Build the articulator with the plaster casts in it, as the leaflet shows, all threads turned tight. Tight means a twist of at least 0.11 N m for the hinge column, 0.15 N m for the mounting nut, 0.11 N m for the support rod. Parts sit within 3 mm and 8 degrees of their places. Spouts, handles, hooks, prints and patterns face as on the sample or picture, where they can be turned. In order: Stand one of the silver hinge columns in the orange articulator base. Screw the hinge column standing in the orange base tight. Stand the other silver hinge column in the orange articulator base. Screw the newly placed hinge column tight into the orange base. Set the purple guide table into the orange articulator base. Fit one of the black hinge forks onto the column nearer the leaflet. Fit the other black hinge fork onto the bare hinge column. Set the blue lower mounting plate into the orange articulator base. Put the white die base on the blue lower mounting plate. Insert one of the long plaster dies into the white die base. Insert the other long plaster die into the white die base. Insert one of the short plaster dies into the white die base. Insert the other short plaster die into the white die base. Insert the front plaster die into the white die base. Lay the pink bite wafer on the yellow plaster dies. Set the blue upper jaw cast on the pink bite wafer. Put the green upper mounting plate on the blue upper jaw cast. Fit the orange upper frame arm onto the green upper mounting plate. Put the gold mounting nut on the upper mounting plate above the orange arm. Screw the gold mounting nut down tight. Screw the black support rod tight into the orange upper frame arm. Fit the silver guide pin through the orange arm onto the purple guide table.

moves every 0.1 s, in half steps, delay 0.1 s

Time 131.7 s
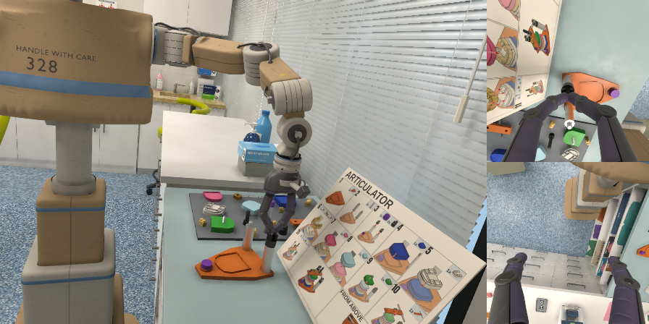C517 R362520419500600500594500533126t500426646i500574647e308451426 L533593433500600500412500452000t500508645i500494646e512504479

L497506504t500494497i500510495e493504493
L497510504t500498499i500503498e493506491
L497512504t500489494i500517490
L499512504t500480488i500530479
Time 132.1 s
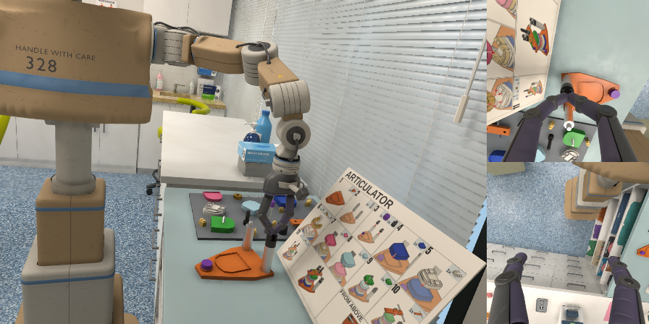C517 R362520419500600500594500533126t500426646i500574647e308451425 L532594432500600500412500452000t500506644i500494646e512504478

L499516504t500475484i500538471
L501518504
L503520506t500476486
Lt500505504i500501502
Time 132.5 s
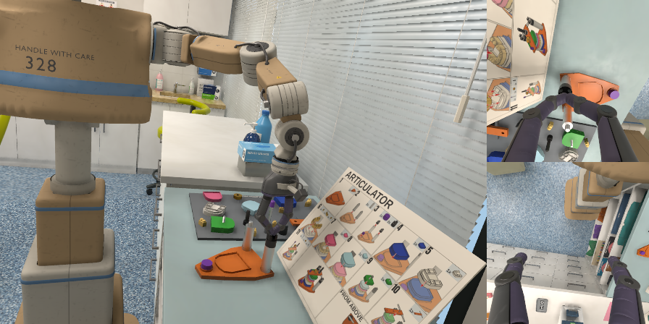C517 R362520419500600500594500533126t500426646i500574647e308451425 L532595432500600500412500452000t500503642i500494645e511504478

L505518507
hold
Lt500503504
hold
L503512506t500505503i500503499
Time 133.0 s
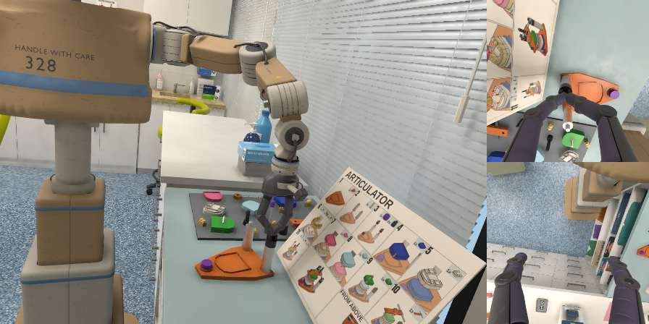C517 R362520419500600500594500533126t500426646i500574647e308451425 L532595432500600500412500452000t500504642i500494646e511504478

L505506507t500494497i500521489
L503498506t500483490i500535477
L501488506t500476485i500541468
L499478506i500539469
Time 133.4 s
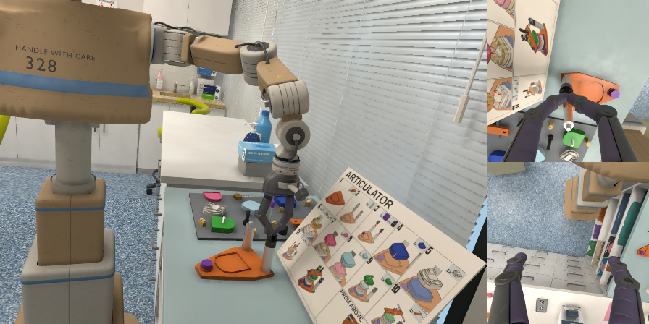C517 R362520418500600500594500533126t500426646i500574647e308451425 L532594432500600500412500452000t500506644i500495646e512504478

L497472504
L496478503i500539470
L496486503
L496492503
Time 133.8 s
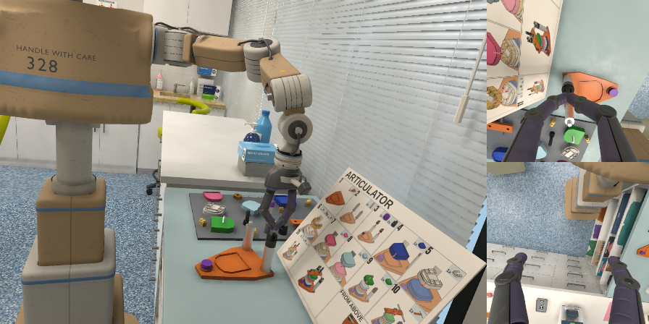C517 R362520419500600500594500533126t500426646i500574647e308451425 L533591432500600500412500452000t500505643i500496646e512501479

hold
Lt500482489i500533477
Lt500488493i500525484
Lt500495496i500516491
Lt500502500i500506497
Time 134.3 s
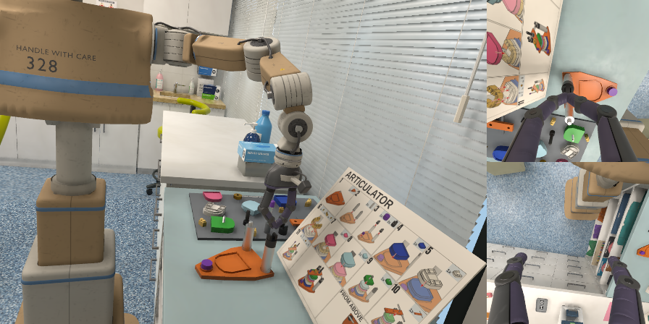C517 R362520419500600500594500533126t500426646i500574647e308451425 L533590433500600500412500452000t500505643i500496646e512501479

L496496503t500504501i500501499
L495496505
Lt500502500i500500499
Lt500502501i500497501
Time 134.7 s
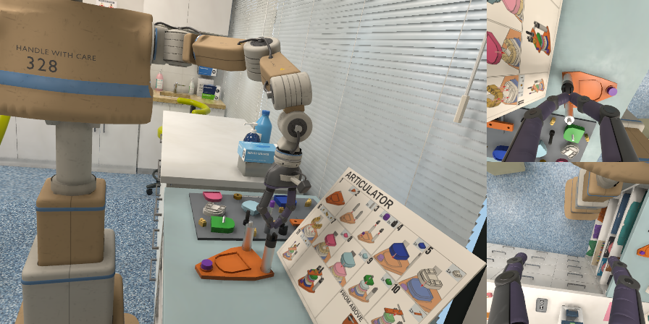C517 R362520419500600500594500533126t500426646i500574647e308451425 L533590433500600500412500452000t500510644i500495646e513501480

Lt500502501
Li500498501
L496492503500498500500t500514501i500482501
L497482508500496500500t500515500i500481500
L502474518498486500500t500512500i500483500
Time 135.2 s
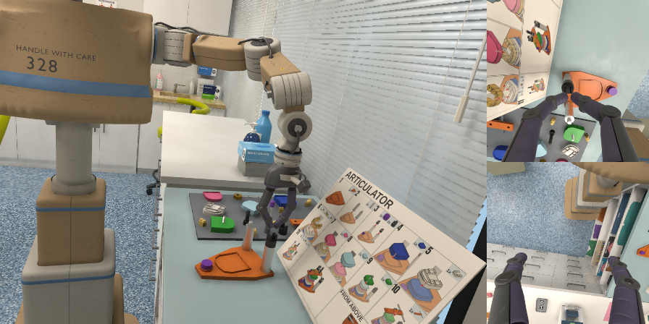C517 R362520419500600500594500533126t500426646i500574647e308451425 L533590433500600501413500451007t500514645i500491647e513501480

L507472535498472500500e518480533
L511480552500458500500i500497500
L516488563500448500500
L519496569500442500500t500499500
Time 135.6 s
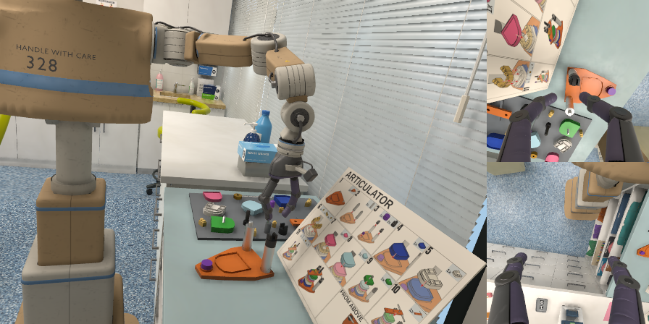C517 R362520419500600500594500533126t500426646i500574647e308450425 L535586439500600500423500437035t500526646i500475647e517497487

L521502571500438500500i500501500e524500562
L518508573502436500500e519504555
L516512573502438502500e515510552
L516516573500438500500
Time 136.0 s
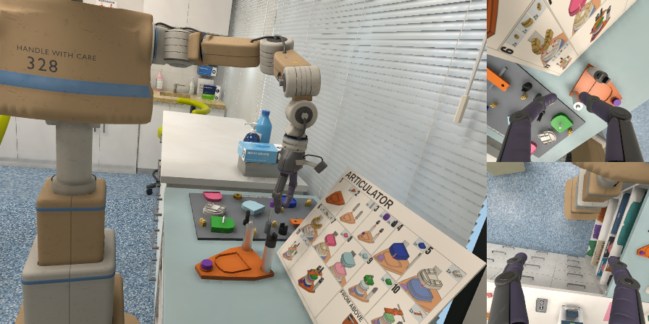C517 R362520419500600500594500533126t500426646i500574647e308451425 L539586451500600500451500413034t500526646i500475647e522498501

L518522573500438500500
L519528571500440500500
L519532571500440500500
L517538567500442500500
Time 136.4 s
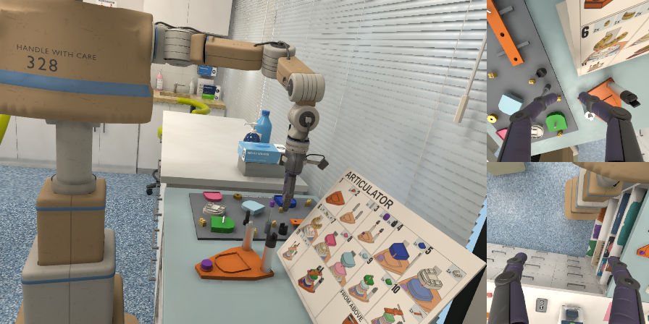C517 R362520419500600500594500533126t500426646i500574647e308451425 L543591467500600500498500400033t500525646i500475647e525501514

L516544563500444500500
L515550556500452500500
L512554546500460498500
L506548531500474498500
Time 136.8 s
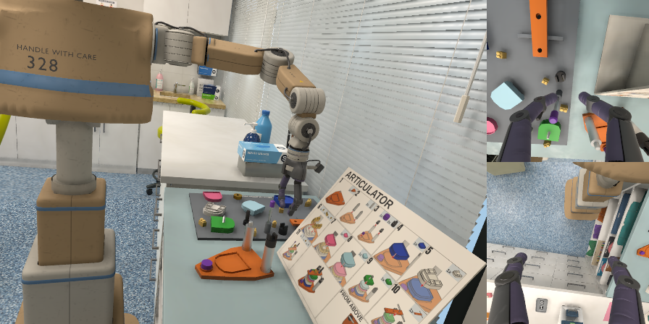C517 R362520419500600500594500533126t500426646i500574647e308451425 L547601480500600500537500407033t500525645i500475647e526506522

L502538516500486500500
L499524508
L498508502
hold
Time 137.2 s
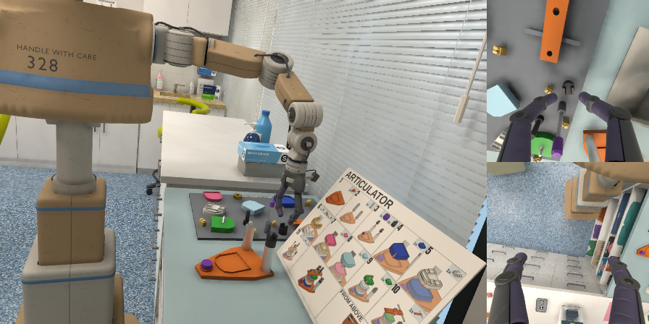C517 R362520419500600500594500533126t500426646i500574647e308451425 L549610484500600500548501412033t500525645i500475647e525509522

hold
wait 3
L498496500
hold
hold
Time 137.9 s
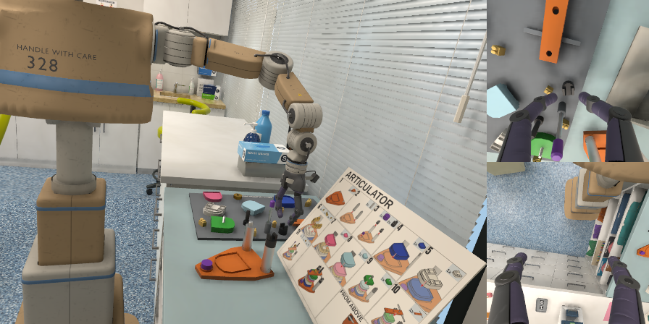C517 R362520419500600500594500533126t500426646i500574647e308451425 L549610484500600500548500412033t500525645i500475647e525509522

hold
L498504502
L498514502500498498500
L496520501
L496520499
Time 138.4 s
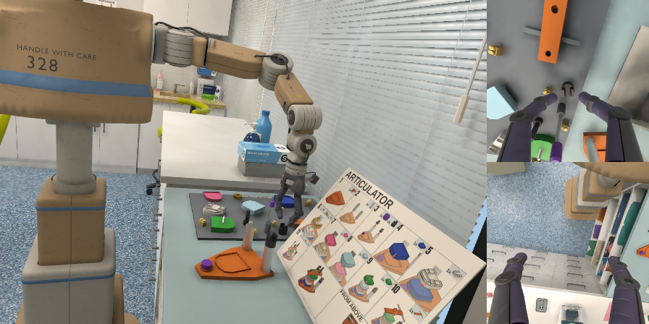C517 R362520419500600500594500533126t500426646i500574647e308451425 L549612484500600500548500412033t500525646i500475647e525509521

L498516502
L498510502
L498504502
hold
